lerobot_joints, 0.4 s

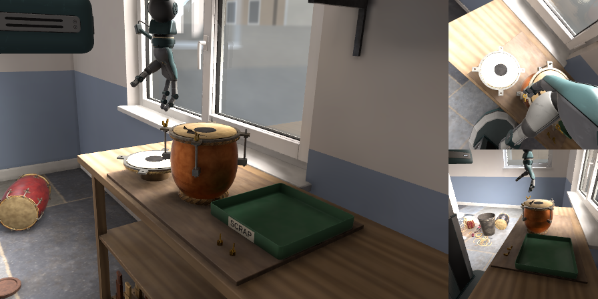R joints -40 50 98 32 36, 411 335 1094, -60 -4 -80, 80 5 -60, 96, tips 15 -12 123, 21 105 125, 4 106 125. Torso joints 939. Camera -34 -671 1274, 55 78 -30, 82 -57 4
{"j1.pos": -39.9, "j2.pos": 50.2, "j3.pos": 98.1, "j4.pos": 31.7, "j5.pos": 36.2, "grip.pos": 100, "thumb_x.pos": 15.3, "thumb_y.pos": -12.3, "thumb_z.pos": 122.9, "index_x.pos": 21.1, "index_y.pos": 104.6, "index_z.pos": 124.6, "middle_x.pos": 3.8, "middle_y.pos": 106.3, "middle_z.pos": 125.3, "t1.pos": 938.5}

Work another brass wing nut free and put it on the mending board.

{"j1.pos": -39.8, "j2.pos": 50.8, "j3.pos": 97.4, "j4.pos": 31.8, "j5.pos": 89.3, "grip.pos": 100, "thumb_x.pos": 15.3, "thumb_y.pos": -12.2, "thumb_z.pos": 122.9, "index_x.pos": 21.2, "index_y.pos": 106.1, "index_z.pos": 124.4, "middle_x.pos": 3.8, "middle_y.pos": 105.6, "middle_z.pos": 125.6, "t1.pos": 938.5}
